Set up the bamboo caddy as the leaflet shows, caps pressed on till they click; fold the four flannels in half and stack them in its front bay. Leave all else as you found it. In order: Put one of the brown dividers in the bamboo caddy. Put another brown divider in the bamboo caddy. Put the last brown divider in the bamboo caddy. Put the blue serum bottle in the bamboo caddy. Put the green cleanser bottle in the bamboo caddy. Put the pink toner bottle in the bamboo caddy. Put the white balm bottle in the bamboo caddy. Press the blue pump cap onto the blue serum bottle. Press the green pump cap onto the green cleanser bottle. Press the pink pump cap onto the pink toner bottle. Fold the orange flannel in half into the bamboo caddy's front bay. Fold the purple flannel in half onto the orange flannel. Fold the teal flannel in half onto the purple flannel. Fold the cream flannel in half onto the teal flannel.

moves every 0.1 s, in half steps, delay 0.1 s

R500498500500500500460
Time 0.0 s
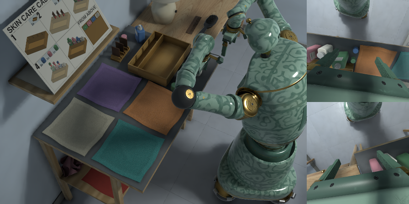C553 R596842597500600501446500416110e637795656 L552831535500600499447499415110e529784468

R496488501501500502460
R487474503503502503460 L502498499
R478456506503504505460
R468442510504504507460
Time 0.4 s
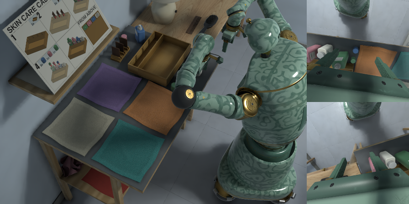C553 R593837598498600502445500416042e636792655 L553831535500600499447499415110e529784468

R457442515506504510500
R443450520508504510500
R431466527508506510500
R421482531507506512500
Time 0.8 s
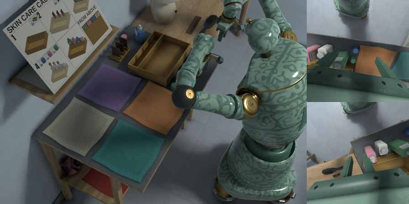C553 R583827601492599506443500418030e635786652 L553831535500600499447499415110e529784468

R416492533509506513500
R415494533510506511500
R421492531508506510500
R428494528508506510500
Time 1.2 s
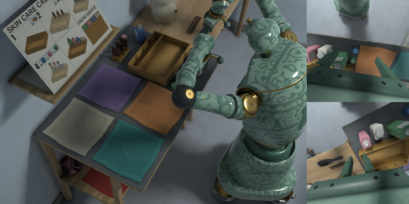C553 R565825608485598512439501421030e629784648 L553831535500600499447499415110e529784468

R442496524506504510500
R456496517504502507500
R475498510
R491498504
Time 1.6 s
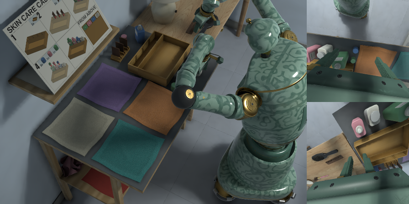C553 R554824613481597516437500423030e624783644 L553831535500600499447499416110e529784468

hold
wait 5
R502498499
hold
hold
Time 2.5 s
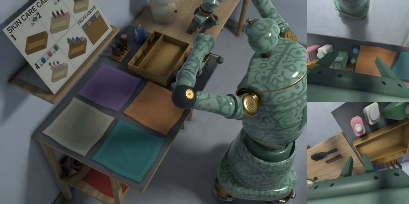C553 R553824613480597516437500423030e624783644 L553831535500600499447499415110e529784468

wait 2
B502500502
B505501504
B507502506
B509502508
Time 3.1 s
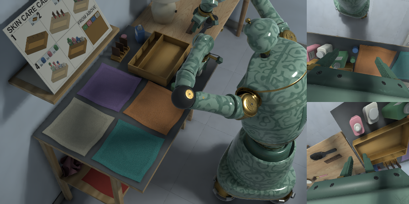C553 R552824612480597516437500422030e622783644 L551831535500600499447499415110e528784467

B510502510
B512503511
B514503513
B516504514
